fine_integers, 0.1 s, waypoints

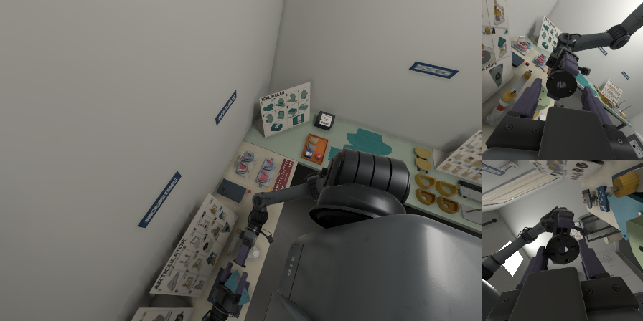R 167 -12 201, 0 100 0, -17 0 -98, 56. L 167 26 203, 0 -100 0, -87 0 50, 72. Base. Camera 188 -58 1019, 21 -43 -88, -90 -43 0
16749,-1176,20136,-15694,1349,1375,5632,16674,2584,20257,14118,-8163,8134,7185,0,0,0

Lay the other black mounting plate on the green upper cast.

16750,-1286,20055,-15751,1349,1398,4634,16762,1405,20266,14302,-8127,8114,7185,21,4,-6
